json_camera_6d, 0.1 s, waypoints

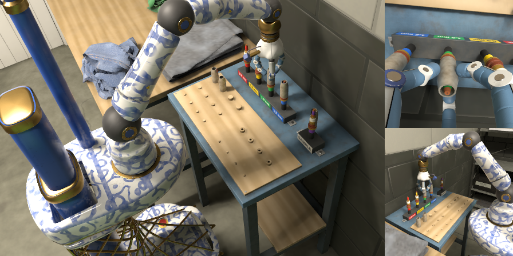R 267 -189 1435, 14 66 74, -1 -74 67, 25, tips 0 -21 146, 17 9 146, -19 11 146. Base. Camera 1101, -14 -66 -74
{"arm": {"position": [0.267, -0.189, 1.435], "rotation": [-0.989, 0.106, 0.099, -0.012, -0.744, 0.668], "gripper": 0.025, "thumb": [0.000, -0.021, 0.146], "index": [0.017, 0.009, 0.146], "middle": [-0.019, 0.011, 0.146]}, "base": [0.000, 0.000, 0.000]}

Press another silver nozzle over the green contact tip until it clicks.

{"arm": {"position": [0.251, -0.220, 1.415], "rotation": [-0.989, 0.112, 0.093, -0.022, -0.744, 0.668], "gripper": 0.032, "thumb": [0.000, -0.024, 0.146], "index": [0.021, 0.012, 0.146], "middle": [-0.021, 0.013, 0.145]}, "base": [0.000, 0.000, -0.001]}
